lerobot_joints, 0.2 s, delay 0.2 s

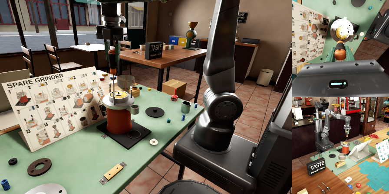R joints -32 19 76 0 86 97, 475 178 371, 0 0 -100, -91 -42 0, 31. Torso joints 407. Base. Camera -53 606 515, 56 -71 -43, -77 -64 5
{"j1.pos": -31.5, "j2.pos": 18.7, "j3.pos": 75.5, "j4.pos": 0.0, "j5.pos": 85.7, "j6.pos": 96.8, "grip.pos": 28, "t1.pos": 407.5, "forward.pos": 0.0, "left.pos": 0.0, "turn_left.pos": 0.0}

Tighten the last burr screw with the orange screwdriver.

{"j1.pos": -31.4, "j2.pos": 18.9, "j3.pos": 75.3, "j4.pos": 0.0, "j5.pos": 85.8, "j6.pos": 44.2, "grip.pos": 20, "t1.pos": 407.5, "forward.pos": -0.2, "left.pos": -0.1, "turn_left.pos": 0.0}
